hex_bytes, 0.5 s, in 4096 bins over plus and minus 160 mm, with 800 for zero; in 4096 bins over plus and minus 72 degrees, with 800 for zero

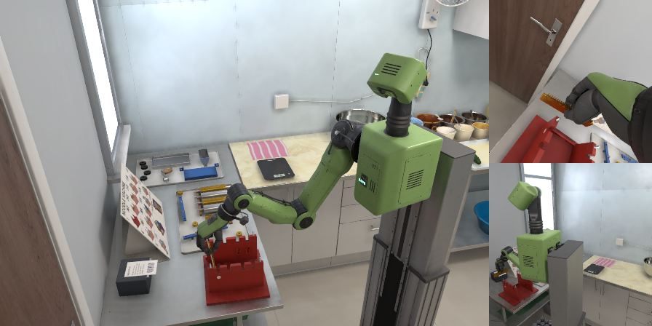R -145 910 1027, -3 100 1, -97 -3 -22, 0, tips 15 39 124, 23 53 125, 6 54 124, -10 42 56. Base. Camera 1973, -2 49 87, 100 3 0

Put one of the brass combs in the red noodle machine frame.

800800800800800800FF980080080080080080080080080080080080050D8137AE
